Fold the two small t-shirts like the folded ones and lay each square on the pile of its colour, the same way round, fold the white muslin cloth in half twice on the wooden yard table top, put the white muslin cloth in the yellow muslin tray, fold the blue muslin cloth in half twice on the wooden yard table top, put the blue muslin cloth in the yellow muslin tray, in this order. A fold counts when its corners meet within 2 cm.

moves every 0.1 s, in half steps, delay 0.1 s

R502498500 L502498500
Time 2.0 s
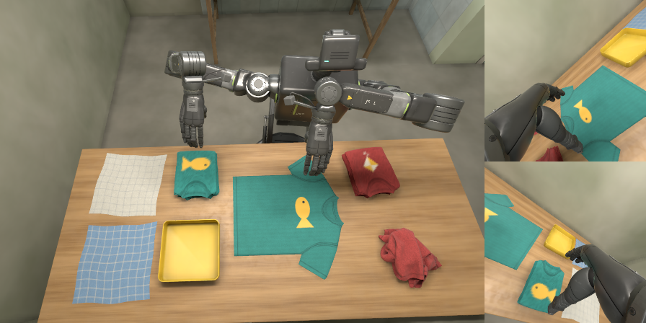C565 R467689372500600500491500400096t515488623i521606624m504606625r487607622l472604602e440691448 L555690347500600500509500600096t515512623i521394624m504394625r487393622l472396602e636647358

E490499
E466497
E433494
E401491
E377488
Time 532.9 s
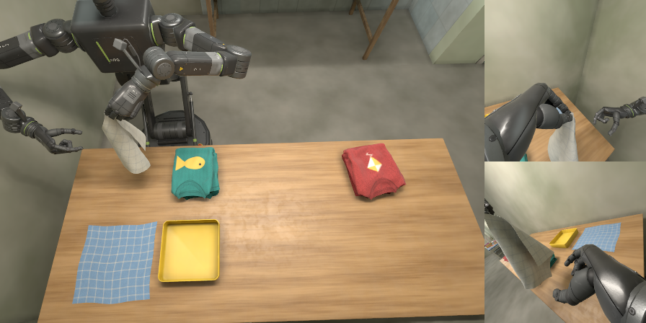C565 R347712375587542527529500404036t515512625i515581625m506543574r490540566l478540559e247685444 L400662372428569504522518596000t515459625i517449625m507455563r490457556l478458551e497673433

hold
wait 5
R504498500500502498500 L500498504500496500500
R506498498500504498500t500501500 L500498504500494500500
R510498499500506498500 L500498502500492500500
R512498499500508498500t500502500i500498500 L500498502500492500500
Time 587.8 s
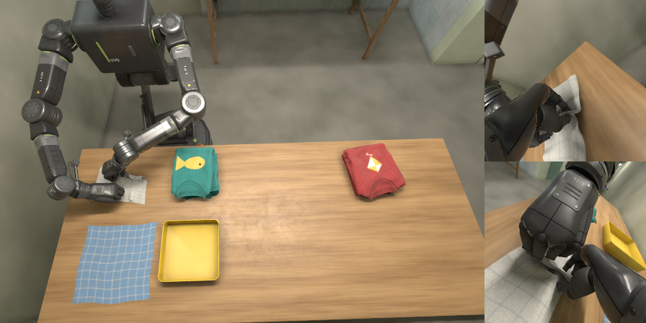C565 R369763339502600509600497508010t515529624i515564625m507543574r490540566l479539560e313701398 L370759359502600492600499508000t513459624i519446626m507455562r490457556l478459551e455705409

R498504506500500498500
Rt500501500
R500504504t501505499i501495499m499501499r500500499l500500499
Rt501509498i501491498m500500497r500500497l501500497
hold
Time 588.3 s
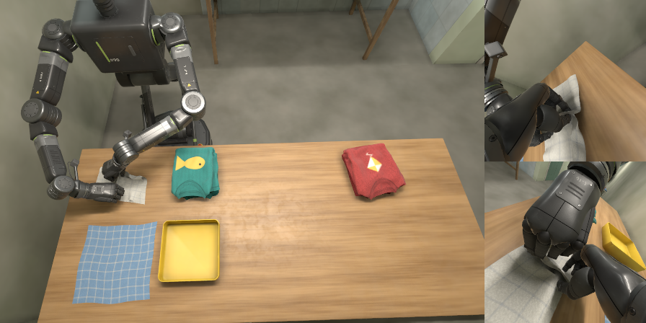C565 R369763339503600509600496508008t514530624i515564625m507543574r490540566l479539560e312701398 L370759359502600492600499508000t513459624i519446626m507455562r490457556l478459551e455705409

Rt501505499m500500497r500500497l501501497
Rt500501500i500499500m500500497r500500497l500500497
Rt500504499i500496499m500500497r500500497
Rt501510497i502490497m500500497r500500497l500501498
Rt501514495i502487495m500500497r500501497l500501498
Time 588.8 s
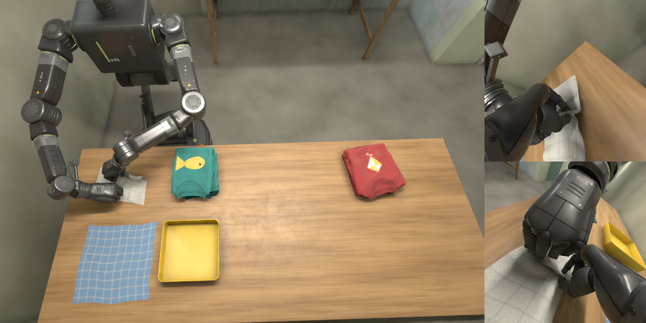C565 R369763339503600509600496508000t515536623i516558624m507543569r490540561l479539555e312701398 L370759359502600492600499508000t513459624i519446626m507455562r490457556l478459551e455705409

Rm500500497
Ri502489496m500500497r500501498l500501498
Rm500500497
R498502502500500500500m500501498r499501498
Rt501511496i502488495m500501498l500501499
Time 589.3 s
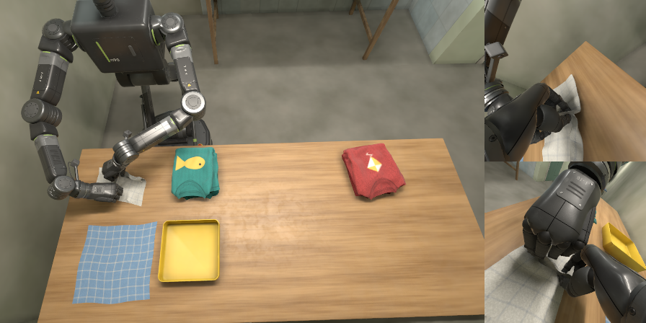C565 R369763340503600509600496508000t516540622i517555623m507544565r490541558l479541552e312701398 L370759359502600492600499508000t513459624i519446626m507455562r490457556l478459551e455705409

Rm500501499r500501499
R498500504r500502499
R498496504 L500494502
R500492502500500502500 L500492502
R500486502 L500490502
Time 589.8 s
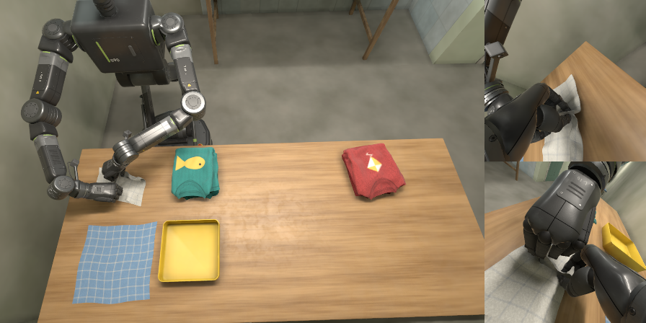C565 R369763340503600509600496508000t516540622i517555624m507545563r490543556l478542551e312701398 L370758359502600492600499508000t513459624i519446626m507455562r490457556l478459551e455705409

R502480504500500504500 L502486502498500502500
R502474504 L502482502
R504470504500500504500 L502480502
R502466502500500504500 L500476502
R502464502 L500472502
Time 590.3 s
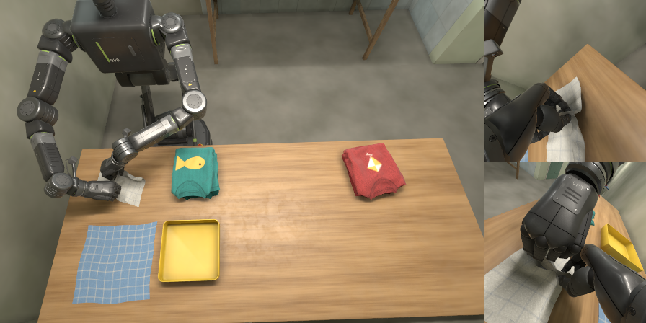C565 R369757340500600509600499508000t516540622i517555624m507545563r490543556l478542551e311699398 L370755359501600491600500508000t513459624i519446626m507455562r490457556l478459551e456704409

R500462502 L500470502
R502460502e494476498 L502468502
R502462502500502502500 L500466502
R502466502500504502500 L500466502
R502468504500504500500 L500470502
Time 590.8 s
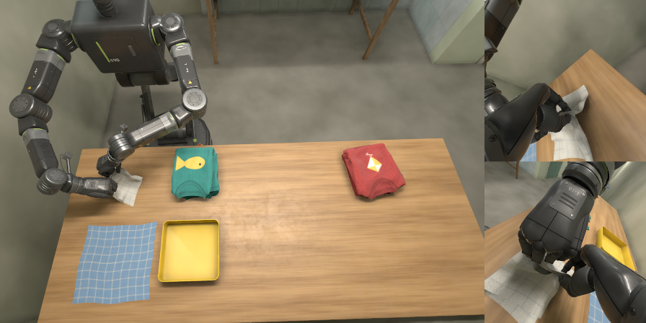C565 R369748340499600509600500507000t516540622i517555624m507545563r490543556l478542551e309693397 L370747359501600491600500509000t513459624i519446626m507455562r490457556l478459551e457700408

R502472502 L500474502
R502476502500502500500 L500476502
R502482502500504500500 L500478502
R500486502 L502482502e500486496
R500488504 L500488502
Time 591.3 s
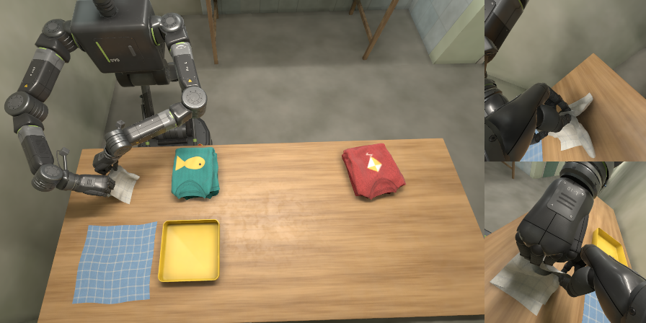C565 R369742340500600509600500504000t516540622i517555624m507545563r490543556l478542551e307690397 L370741359501600491600500508000t513459624i519446626m507455562r490457556l478459551e457697408

L502494502
hold
hold
L500498502
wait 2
L500498504
hold
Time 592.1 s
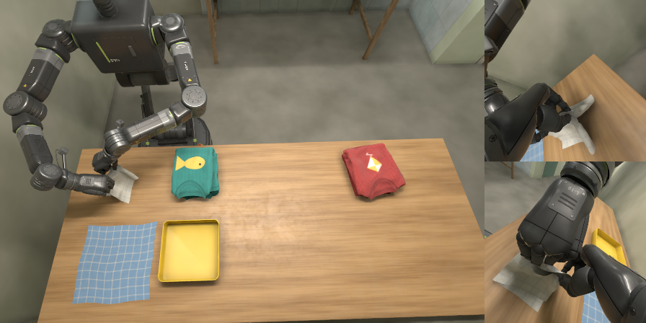C565 R369741340500600509600500504000t516540622i517555624m507545563r490543556l478542551e306690397 L370740359501600491600500508000t513459624i519446626m507455562r490457556l478459551e457696407

L500498502
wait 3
Rt501505498i501494497m500500502r500499502l500499501
Rt500493502i499506501m500497504r500496504l501497503
Rt499483503i498515502m499499509r500498508l501498507
Rt499481502i498517502m500500505r500499505l500499505
Ri499511501m500500503r500500503l500500503
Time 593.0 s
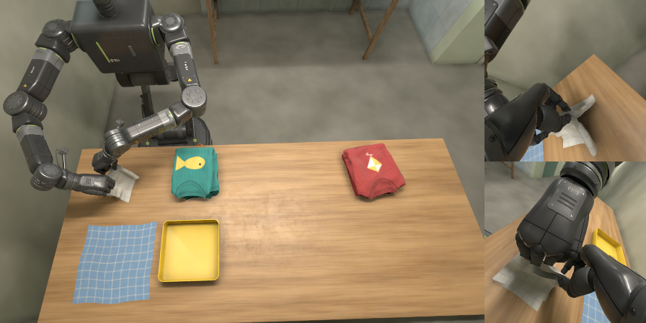C565 R369741340500600509600500504003t516534623i516561624m507543568r490540560l479539554e306690397 L370740359501600491600500508000t513459624i519446626m507455562r490457556l478459551e457696407

Rt500495500m500500502r500500502l500500502
Rr500500502
Rm500500502r500500502
Rm500500502r500500502l501500501
Rr500500501
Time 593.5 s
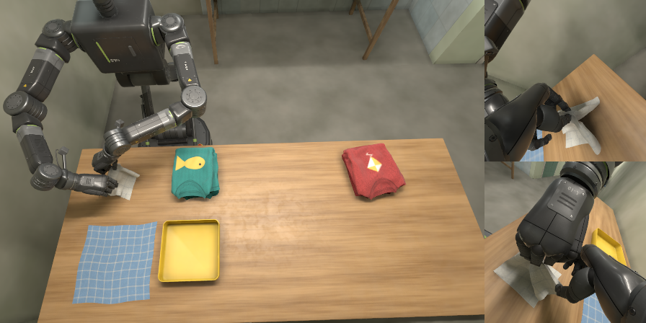C565 R369741340500600509600500504021t515522624i515572625m506543572r490540565l478539559e306690397 L370740359501600491600500508000t513459624i519446626m507455562r490457556l478459551e457696407

hold
Rm500501501
hold
Rt500499500i500501500
R498490496498500498500 L500496504
R493480485498502494500 L502494504
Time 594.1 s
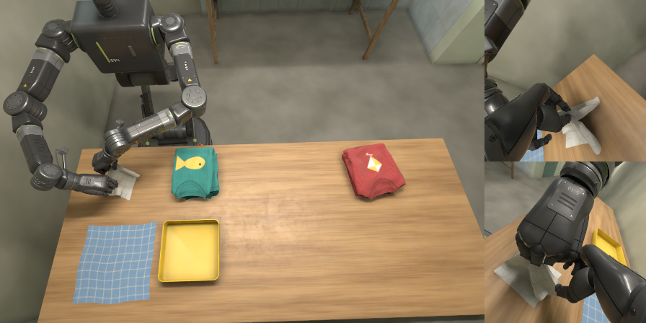C565 R369741340500600509600500504022t515522624i515572625m506544574r490540566l479539559e306690397 L370740359501600491600500508000t513459624i519446626m507455562r490457556l478459551e457696407

R487472479501504490500t500499500i500501500 L504490504
R485470481501504490500 L504490504
R485472487501504492500t500498500i500501500 L502488506
R482474493500504494500t500499500 L502486506
R478476498500506494500t501498500i500501500 L504484504
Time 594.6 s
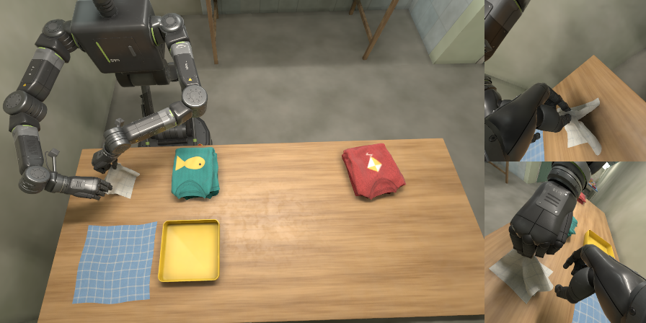C565 R367736335507599509600493501024t515520624i515574625m506544574r490540566l479539559e307689397 L370738360501600491600500508000t513459624i519446626m507455562r490457556l478459551e458695407

R474478502502508494500t501500500 L504482504
R466480506506510494500t500499500i500501500e467492510 L504480504502498502500
R461480509508512495500 L504476506502500504500
R455478511511516493500t500499500i500501500 L506472506502500504500
R453478515515518493500 L506470506500500504500
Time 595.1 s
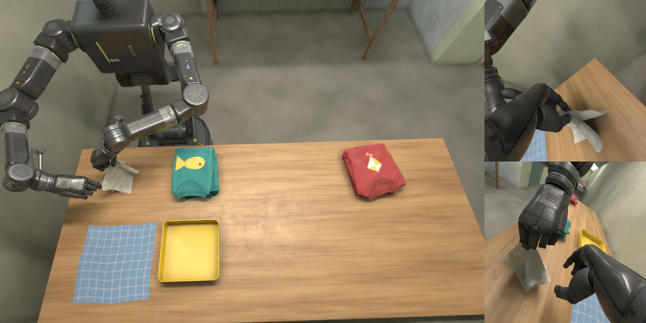C565 R359730335513598512599488493026t515519624i515575625m506544574r490540566l479539559e298687399 L371734360499600492600501509000t513459624i519446626m507455562r490457556l478459551e459693408

R449480516517520493500t500499500i500501500 L506468504502500506500
R449482518519522491500 L506466506502500506500
R448484520519522491500t500499500 L508464505502500506500
R454484521519522491500 L508462505502500506500
R464486521521522491500t500498500i500501500 L508462505504500506500
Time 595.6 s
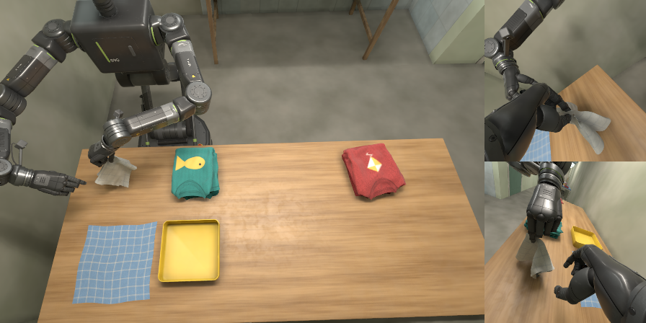C565 R346726339524594523595483472027t515518624i515576625m506544574r490540566l479539559e284688404 L372726361495600493599506509000t513459624i519446626m507455562r490457556l478459551e461692408

R472490520521522493500t500499500 L508462507502500506500
R478492520519520493500t500499500i500501500e469500518 L508464505502500506500
R482492523519520493500e468498522 L510464505502500506500e508484501
R482494523521520493500t500499500i500501500e468500524 L510464503504500506500
R482494525521520493500 L508462505504500506500
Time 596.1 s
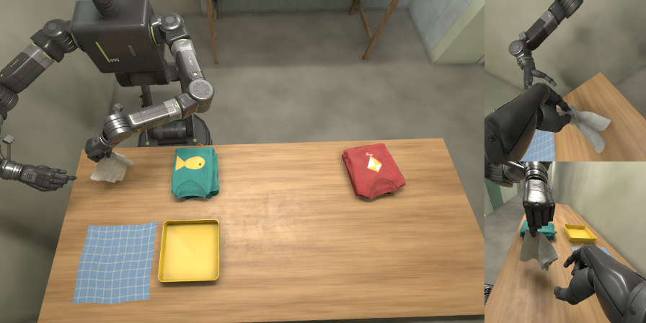C565 R338723345535587533586484451029t515517624i515577625m506544574r490540566l479539559e274689411 L374716362489599495599511509000t513459624i519446626m507455562r490457556l478459551e464689409

R484496523521520493500t500498500i500501500 L508462505502502506500
R486496525523520492500t500499500 L508462505502502506500
R488496525521518491500t500499500i500501500 L508464505502500506500
R488496523521520491500 L510464503502500506500
R490496521519520491500 L510466505502500506500
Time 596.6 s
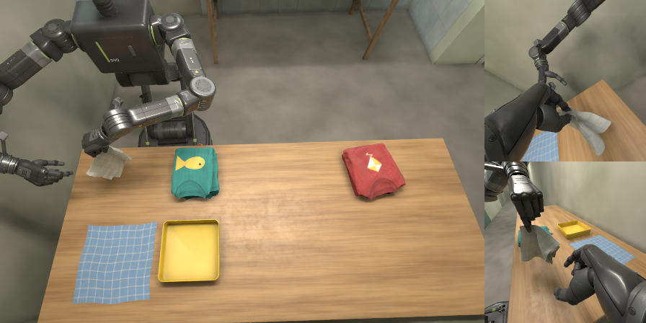C565 R334722351548577542574489434031t515515624i515578625m506544574r490540566l479539559e266690418 L375707363484599497598517509000t513459624i519446626m507455562r490457556l478459551e465686409

R492498524519520489500 L508468503502500504500
R494498522517518489500t500499500i500501500 L508468503502500504500
R497498520515518487500 L508470505500500504500
R499500520513518487500 L510472505500500504500
R499502520513518489500 L510474505500500504500
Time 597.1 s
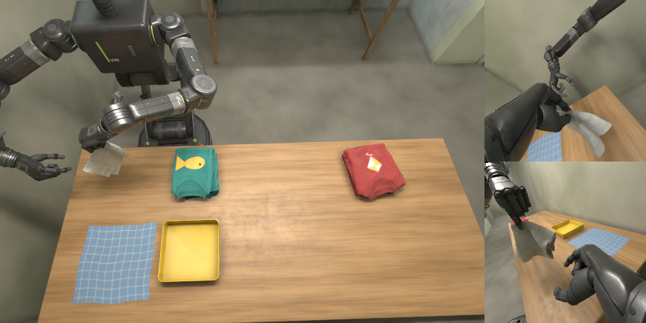C565 R333722356563564544561495421032t515515624i515579625m506544574r490540566l479539559e259692426 L376699363479598498597521509000t513459624i519446626m507455562r490457556l478459551e466684409

R499502518511518489500 L508474505e506486502
R501502516511516489500 L508476505500500502500
R501502514509514489500 L508476505500500502500
R501504514509514489500 L508480505500500504500
R501504514509516489500 L508480505
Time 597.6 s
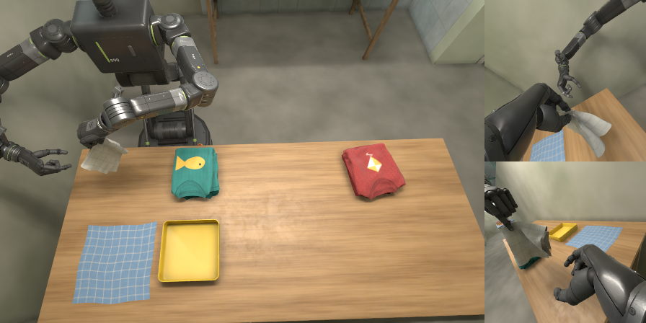C565 R333722360576553539547497412032t515514624i515579625m506544574r490540566l479539559e254693434 L378693364477597498597523509000t513459624i519446626m507455562r490457556l478459551e467681410

R501504514507514490500 L508482505
R503504512505512490500 L508480505500500502500
R503504512505512490500 L508482505
R503504512507512490500 L508484505500500502500
R503504512507512490500e492512522 L508484505
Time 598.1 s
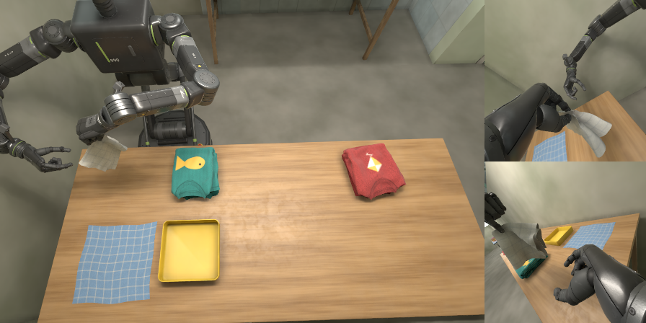C565 R333724363585543532536499407032t515514624i515579625m506544574r490540566l479539559e250695440 L379688364475597498596525509000t513459624i519446626m507455562r490457556l478459551e468680410

R503502508503510492500e495514518 L506488504
L504492502
R502498502
hold
hold
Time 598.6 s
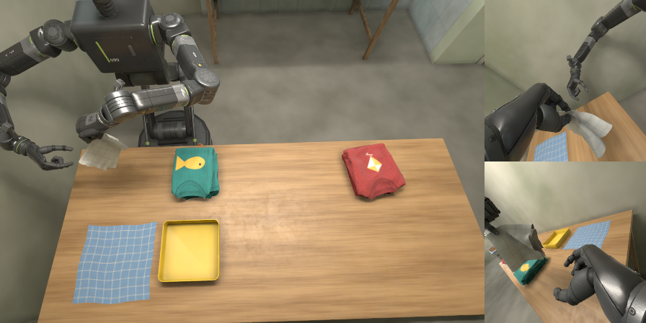C565 R333724364589537527529500404032t515514624i515579625m506544574r490540566l479539559e249696443 L380686365475597498596525509000t513459624i519446626m507455562r490457556l478459551e469679410

hold
L502498504
R504496504 L504498504
hold
hold
hold
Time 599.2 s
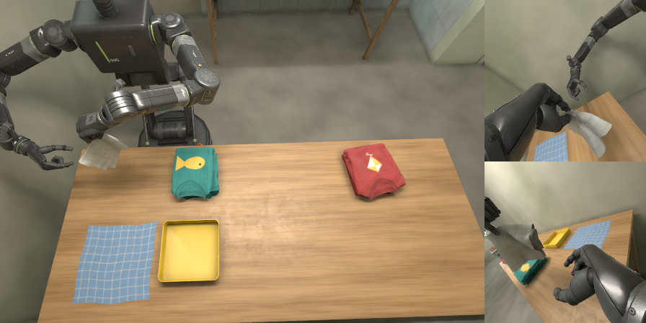C565 R334724364589537527529500404032t515514624i515579625m506544574r490540566l479539559e249696443 L381686365475597498596526509000t513459624i519446626m507455562r490457556l478459551e469679410

hold
hold
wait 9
R504496502 L502498502498502502500
R506496500i500499500 L504496504498506502500
R508496501500500498500e504512498 L504494504500508500500
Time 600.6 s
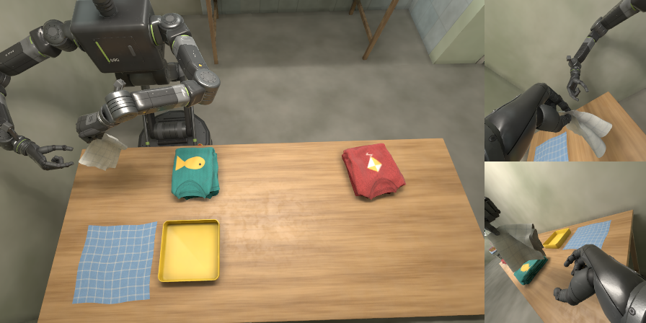C565 R334724364589537527529500404032t515514624i515579625m506544574r490540566l479539559e249696443 L380686365474597498596526508000t513459624i519446626m507455562r490457556l478459551e469679410

R510496501t500501500e504516498 L504494504500510500500
R510496501502500498500e504514498 L504494504500512500500
R512494499e504512496 L504492504500512500500
R514492499500500498500t500501500i500499500 L504488506500516500500
R514492499500500496500 L504490506500518500500
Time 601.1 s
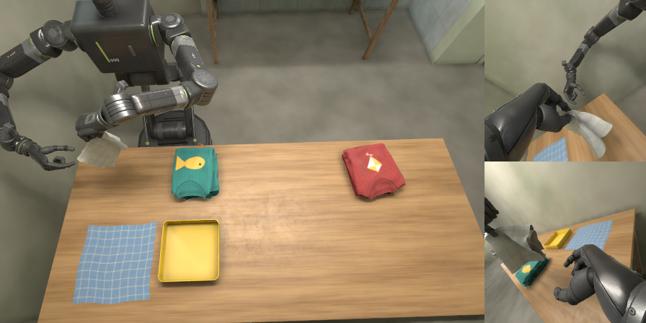C565 R336723364589536528529500404031t515515624i515579625m506544574r490540566l479539559e250699442 L381685365474597501597526498000t513459624i519446626m507455562r490457556l478459551e467679409

R514492499500500496500t500505500i500495500m500500499 L506490506500520500500
R516492499500500496500t500502500i500498500m499500500 L506490506500522500500
R518492497502500496500t500505500i500495500m500500499 L504488506500522500500
R520492497502500494500t500499500i500501500m500500501e511516493 L504486506500524500500
R518492497t500499500i500501500e511518493 L506486506500524500500
